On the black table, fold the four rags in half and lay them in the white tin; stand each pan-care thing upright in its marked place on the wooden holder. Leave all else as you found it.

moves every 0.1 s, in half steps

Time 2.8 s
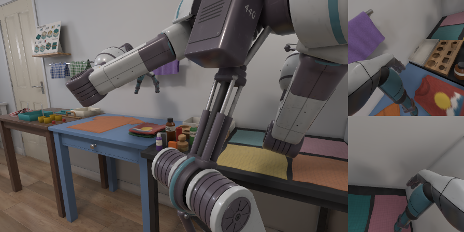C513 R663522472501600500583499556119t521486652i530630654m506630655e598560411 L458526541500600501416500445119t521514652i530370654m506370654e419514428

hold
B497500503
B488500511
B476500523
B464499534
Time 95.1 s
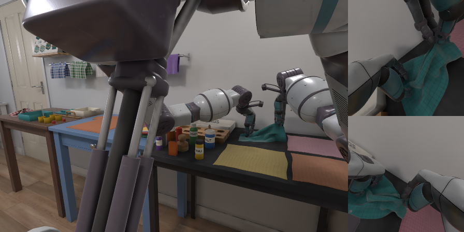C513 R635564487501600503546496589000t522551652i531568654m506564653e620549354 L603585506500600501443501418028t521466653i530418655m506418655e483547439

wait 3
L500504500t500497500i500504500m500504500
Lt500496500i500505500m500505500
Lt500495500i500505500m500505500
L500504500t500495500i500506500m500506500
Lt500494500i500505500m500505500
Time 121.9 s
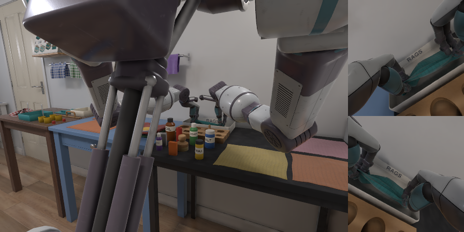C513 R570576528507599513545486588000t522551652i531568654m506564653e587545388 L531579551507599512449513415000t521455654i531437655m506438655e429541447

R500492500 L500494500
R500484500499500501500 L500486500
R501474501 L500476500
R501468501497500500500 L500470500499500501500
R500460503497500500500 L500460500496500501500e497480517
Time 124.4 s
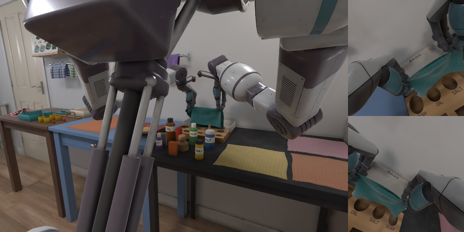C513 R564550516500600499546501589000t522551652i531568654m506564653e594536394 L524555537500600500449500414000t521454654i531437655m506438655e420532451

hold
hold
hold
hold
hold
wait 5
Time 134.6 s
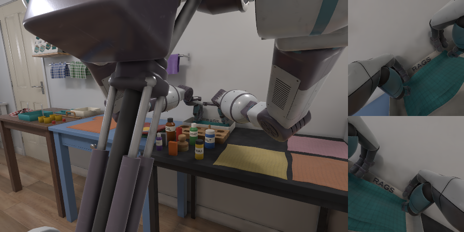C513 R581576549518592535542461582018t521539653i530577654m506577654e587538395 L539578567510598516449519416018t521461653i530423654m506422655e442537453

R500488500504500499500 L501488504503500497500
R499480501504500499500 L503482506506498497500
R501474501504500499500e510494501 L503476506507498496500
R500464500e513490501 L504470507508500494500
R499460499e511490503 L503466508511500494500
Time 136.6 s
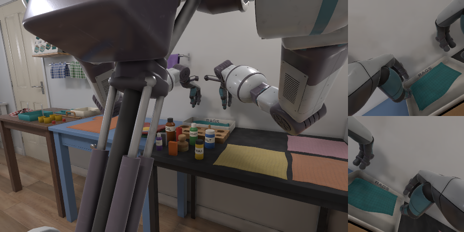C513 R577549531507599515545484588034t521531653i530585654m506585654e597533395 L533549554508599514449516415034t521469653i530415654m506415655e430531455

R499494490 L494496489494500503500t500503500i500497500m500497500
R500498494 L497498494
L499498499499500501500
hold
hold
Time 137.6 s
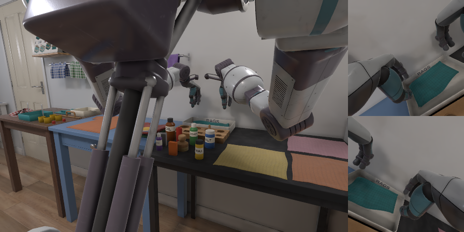C513 R577548530505599513545486588040t521528653i530588654m506589654e589538395 L532548553507599512449514415039t521472653i530412655m506412655e429530455

Re428532501
Re425528501
R499500499e424526503
Re439516501
hold
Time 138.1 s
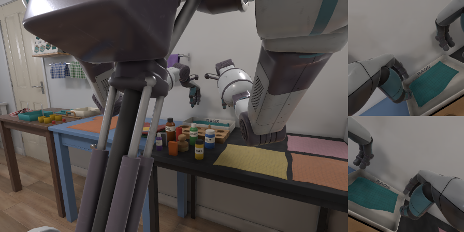C513 R577548530505599513545486588040t521528653i530588654m506589654e570545395 L532548553507599512449514415039t521472653i530412655m506412655e429530455

hold
hold
R500502500
hold
R504500496t501497500i500504500m500503500 L504498496t500503500i500497500m500497500
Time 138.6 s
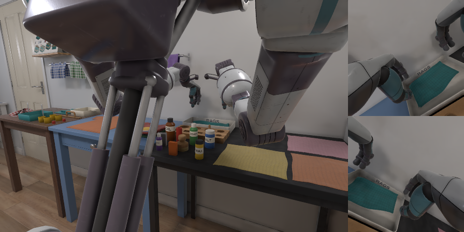C513 R577548530506599513545486588040t521528653i530588654m506589654e570545395 L532548553507599512449514415039t521472653i530412655m506412655e429530455

R514496489t501493500i500507500m500507500e533500493 L514498489t500507500i500494500m500494500
R528494477t500490500i500510500m500509500e564496484 L528496477t500510500i500491500m500491500
R542494466499500501500t500491500i500509500m500509500e588492477 L541494467499500501500t500510500i500491500m500491500
R554492455497500503500m500505500e605488466 L552490453497500503500
R562492443i500502500e623482456 L562492441
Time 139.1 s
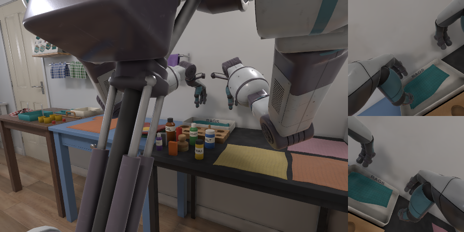C513 R586547522506599512545487588063t521516653i530600655m506600655e587544390 L542547544506599511449513415063t521484653i530401655m506401655e434532455

R566490434497500503500e630476446 L565490432497500503500
R566492425494500503500e606486442 L565492426496500501500
R564492422e574500441 L561492425496500501500
R557494421496500504500 L557496421496500501500
R554496418494500503500 L551494418497500503500
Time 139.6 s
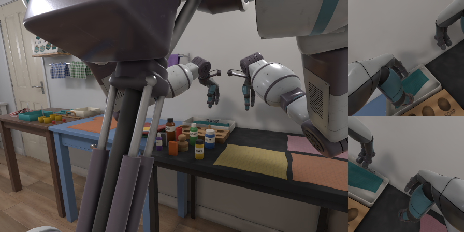C513 R602545502505599509545489588064t521516653i530600655m506600655e611543374 L558545524505599509449510414064t521484653i530400655m506400655e443536454

R548496415494500503500 L548498415496500504500
R544498411494500503500 L544498414
R540498409494500503500 L538498411494500503500e528514492
R533500408494500503500 L531500409e523514492
R524500405494500503500e535508425 L524500408494500503500
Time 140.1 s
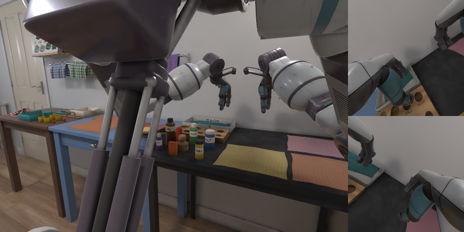C513 R612545478503600506545493589064t521516653i530600655m506600655e620547356 L568544501503600506449507414064t521484653i530400655m506400655e451540451

R514504404494500503500 L516506405
R508506404494500503500 L507506405496500504500
R501514402493500504500 L501514402494498503500
R497516404494500503500 L496516405494498503500
R500500500500500500500 L500500500500500500500
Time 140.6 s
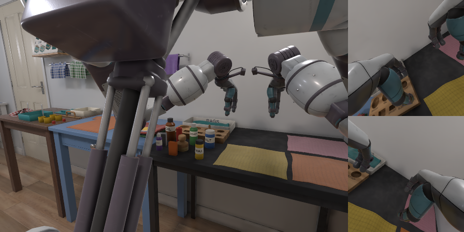C513 R613546461502600504545496589064t521516653i530600655m506600655e625550339 L568547476502600502450503414064t521484653i530400655m506400655e453547444

hold
hold
hold
hold
hold
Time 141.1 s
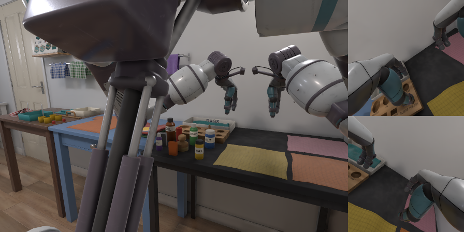C513 R613545461502600504545496589064t521516653i530600655m506600655e625550340 L569546482503600503450504414064t521484653i530400655m506400655e454546445

hold
R504500499 L503500500 B500501500
R506500497 L504500499 B500503500
R507500499 L506500497 B500504499
R506500497 L506500497 B500505498
R507500499500498500500 L507500496500498500500 B499506498
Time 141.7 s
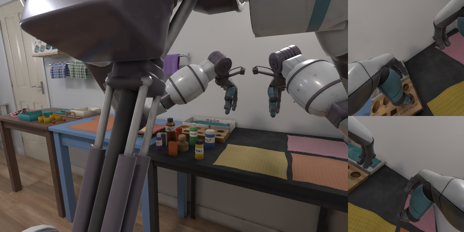C513 R613545461502600504546496589064t521516653i530600655m506600655e624549339 L570546482502600503449504414064t521484653i530400655m506400655e454546446

R510500499 L508500497 B499508498
R510500499 L510500496 B500509497
R511500497 L510500496 B500510497
R513502499500498500500 L513500496500498500500 B499511497
R514500497 L514500494 B499512497
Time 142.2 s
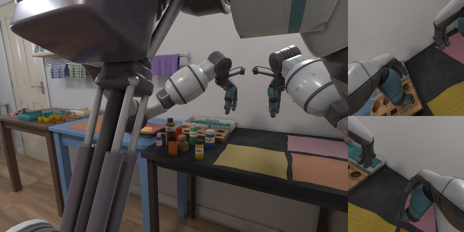C513 R613546461502600504545496589064t521516653i530600655m506600655e621549338 L569546483502600503450504414064t521484653i530400655m506400655e454546448

R514498494 L516498493 B499513496
R517500494500498500500 L516500493500498500500 B499513495
R518502496 L517500494 B499514495
R521500496500498500500 L518502493e514496503 B500515495
R521500496 L518500493500498500500 B500516495
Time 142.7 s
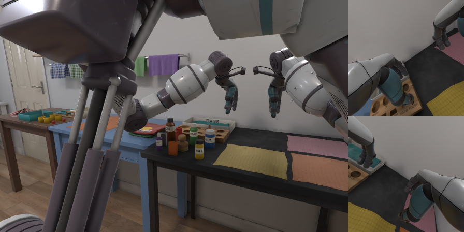C513 R614545461502600504545496589064t521516653i530600655m506600655e617548336 L570546482502600503449504414064t521484653i530400655m506400655e454546451

R518500496500498500500 L518500493 B499516495
R518502496500498500500 L520500492500498500500 B499517495
R521498493500498500500 L518500490 B499517495
R523498494500498500500 L520498492500498500500 B499517495
R521500496500498500500 L520500492 B499517494
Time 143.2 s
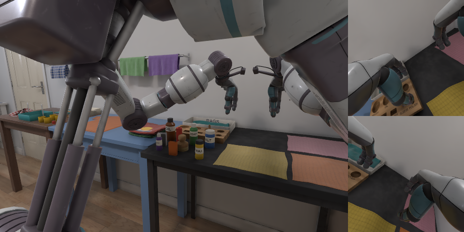C513 R613545461502600504545496589064t521516653i530600655m506600655e611546335 L570546482502600503450504414064t521484653i530400655m506400655e453546455

R523502494500498500500 L520500492500498500500 B499518494
R523502494500498500500 L520502492 B499518494
R521500496500498500500 L520500492500498500500 B499517495
R521498496500498500500 L520500492500498500500 B499517495
R523500494 L520500492501496499500 B499517495
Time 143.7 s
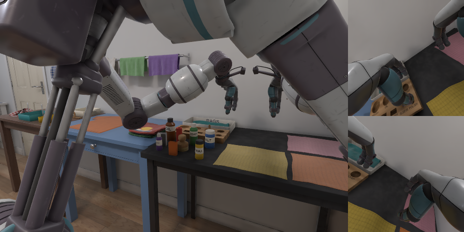C513 R613545461502600504546496589064t521516653i530600655m506600655e605545334 L570546482502600503449503414064t521484653i530400655m506400655e453545458

R520500494500498500500 L520500492 B499517495
R518500496 L518500493500498500500 B499516495
R518500496500498500500 L518500493 B499515495
R520500494 L518500493 B499514495
R518500496500498500500 L517500492500498500500 B500514496
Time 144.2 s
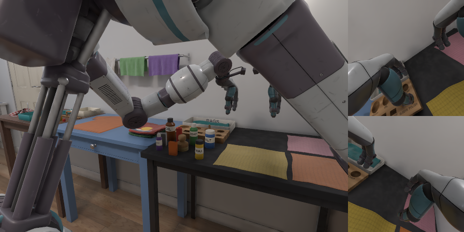C513 R614545460502600504546496589064t521516653i530600655m506600655e599543333 L570546482502600503449504414064t521484653i530400655m506400655e453545461

R516500496 L516498493 B500513496
R514500497500498500500 L513500496 B499512496
R514500497 L511500497 B499511496
R513500496 L513498493500498500500e510494501 B499510497
R511500497 L511498494 B500509497
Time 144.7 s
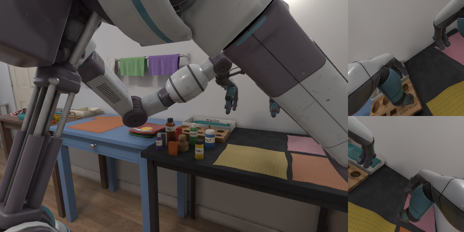C513 R613545460502600504546496589064t521516653i530600655m506600655e595542333 L570545482502600503449504414064t521484653i530400655m506400655e453544463

R511502497500498500500 L510502496 B500508498
R510500499 L508502497 B500507498
R507500499 L506500497 B499505498
L503498497 B499504499
R503500497 L503500497 B500503499
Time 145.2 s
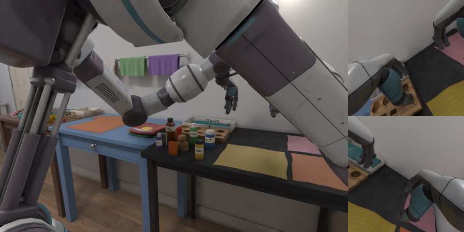C513 R613545460502600504546496589064t521516653i530600655m506600655e592542333 L570546482502600503449504414064t521484653i530400655m506400655e453544465

hold
L501502501
hold
R501500499
hold
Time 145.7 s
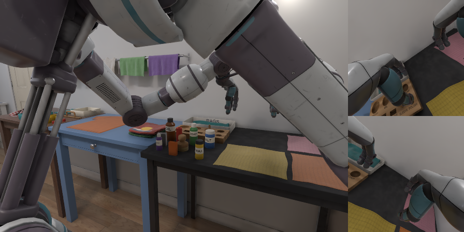C513 R614545460502600504546496589064t521516653i530600655m506600655e592542333 L570546482502600503449504414064t521484653i530400655m506400655e453544465

hold
hold
hold
R499500490 L499500490e499496504
R496502476 L497500477e496492510
R493504462499500501500 L494502463499500501500e494486517
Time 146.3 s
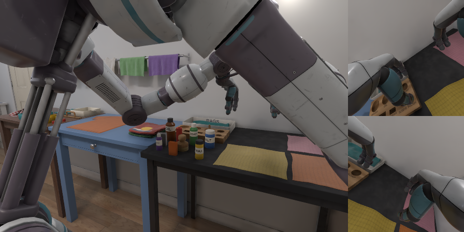C513 R613546457502600504546496589064t521516653i530600655m506600655e592542330 L570546479502600503449504414064t521484653i530400655m506400655e452543466

R493506451 L493506451e494482520
R490514439497498500500 L490512439499500501500e494476525
R489520429497498500500 L487520431e493472530
R484528428497500503500 L484526428497498503500e494472528
R483532429497500503500 L483528429e497486511
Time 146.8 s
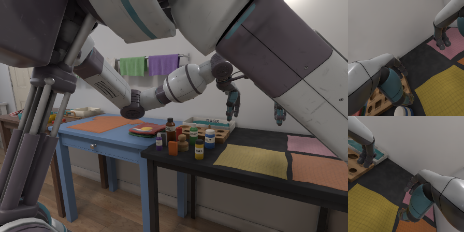C513 R610551440501600502546498589064t521516653i530600655m506600655e591542313 L567551462501600502450502414064t521484653i530400655m506400655e450537472

R479538434 L480536435e496510493
R477544438 L477544438497498503500e493528479
R479552445 L479552445e489534475
R482556453 L482554451e486532475
R484556462 L483556463499498501500e483530477
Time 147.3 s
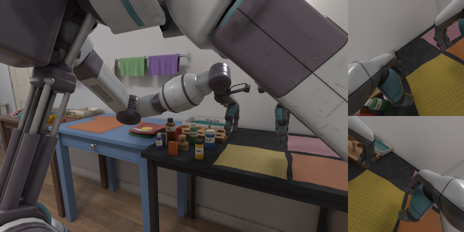C513 R604563425501600501545498589064t521516653i530600655m506600655e584543294 L561563447500600501451501413064t521484653i530400655m506400655e448543468

R486548472497500500500 L487548473e484524482
R492536480 L492536483e489516489
R494528489 L494528486500500500500
R497516494 L497514494
hold
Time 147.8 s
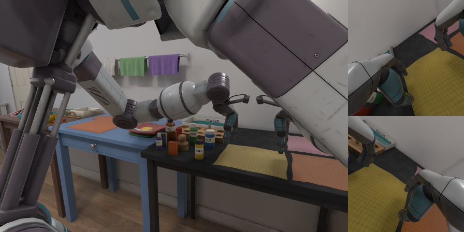C513 R603571421501600500545499589064t521516653i530600655m506600655e580544287 L559571443500600501451501413064t521484653i530400655m506400655e445547465

L500500500
hold
L500502500
R500508500 L500508500
R500518500 L500518500
R500528500501500501500 L501530501
R500536500 L501536501
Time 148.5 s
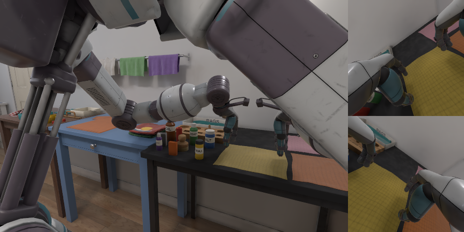C513 R602573421501600500545499589064t521516653i530600655m506600655e579545287 L559573443500600500451500413064t521484653i530400655m506400655e444549464

R500540500 L500540500
R500540500 L500540500e489508494
R500532500 L501532501e492504497
R500522500 L501522501e494504497
R500512500 L500512500499498499500e497504497
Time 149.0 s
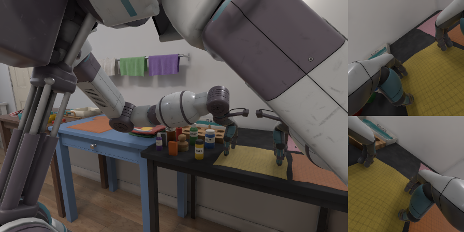C513 R603583421500600501545499589064t521516653i530600655m506600655e576547286 L560583444500600500451500413064t521484653i530400655m506400655e441551462

hold
hold
hold
L500502500
R500504500 L500504500
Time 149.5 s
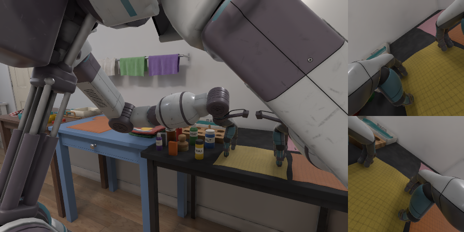C513 R603584421500600501545499589064t521516653i530600655m506600655e575548285 L560584444500600500452500412064t521484653i530400655m506400655e441551462

R500506500 L500506500
R500506500 L500506500
R500504500 L500506500
R500506500
R500506500 Lm500499500
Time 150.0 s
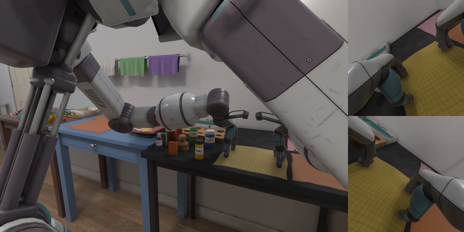C513 R603585421500600501545499589064t521516653i530600654m506600654e575548285 L560585444501600500452501412064t521484653i530400655m506400654e441551462

L500506500
R500506500499500501500
Rt500500501m500501500
hold
Ri500501500
hold
Lt501500501i500499500m501499501
Rt500499500m501501501
Rt500503499i500497500m500497500 Lt500496500i500503500m500503500
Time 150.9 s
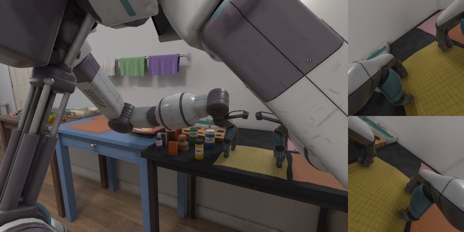C513 R602585421500600501545499589064t521516654i530600654m506600654e575548286 L560585444501600500452501412064t521484653i530400655m506400654e441551462

Rt500505500i500495500m500495500 Lt500495500i500505500m500505500
R500504500 Li500505500
Rt500505500i500495500m500495500 Lt500495500i500505500m500501500
Ri500495500m500495500 L500504497i500505500
Rt500505500i500495500m500495500 Lt500495500i500505500
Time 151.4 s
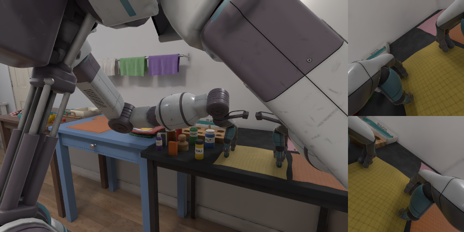C513 R602585421500600501545499589055t521519653i530594655m506596654e575548286 L560585444501600500452501412057t521481654i530407655m506400654e441551462

Rt500505500i500495500m500495500 L500504500i500505500m500501500
Ri500495500m500495500 Lt500495500i500505500m500501500
Rt500505500i500495500m500495500 Lt500495500i500505500
Rt500506500i500495500m500495500 L500506500t500495499i500505500
Ri500495500m500495500 Lt500494499i500505500
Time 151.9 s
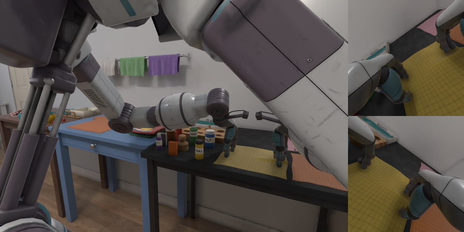C513 R602584421500600501545500589046t521522654i530587655m506589654e575548286 L560585443501600500452500412050t521478654i530415655m506400654e441551462

Rt500507500i500494500m500495500 Li500505500m500501500
Rt500507499i500494500m500495500 L500504500t500496500i500506500
Rt500508500i500493500m500495500 Lt500496500
Rt500507499i500493499m500495500 Li500502499m500499500
Rt500505500i500492499m500495500 L500506497t500497500i500501499
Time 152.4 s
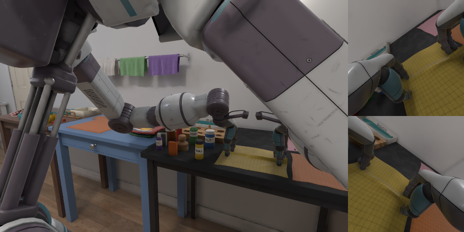C513 R603584422500600501545499589031t521530654i530582655m506582655e575548286 L560585444501600500452501412042t521471653i530417655m506401654e441551462

Rt500506500i500492499m500495500 Lt500497500
Ri500493500m500495500 Lt500497500
Rt500506500i500495500m500494500 Lt500497500
Rt500507500i500494500m500494500 Lt500496500
Rt500507499i500493499m500494499
